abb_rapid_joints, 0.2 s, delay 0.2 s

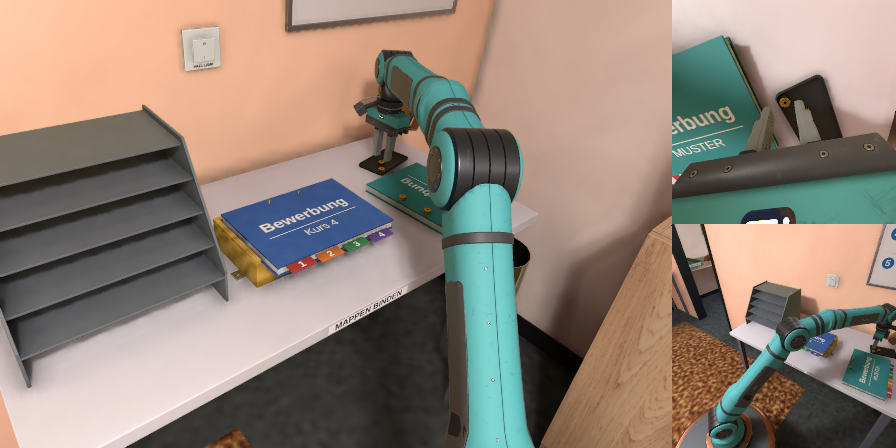R joints 39 37 60 0 83 57, 796 -592 60, 0 0 -100, 100 -10 0, 29. Base. Camera 60 382 641, 56 -62 -56, -70 -70 8
MoveAbsJ [38.9,36.5,60.4,0.2,82.8,56.6], vmax, fine, tool0;
g_MoveTo 28.9;
Set_base [0.0,0.0,0.0];

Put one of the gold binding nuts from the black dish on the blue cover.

MoveAbsJ [39.1,37.0,61.7,0.2,81.0,56.4], vmax, fine, tool0;
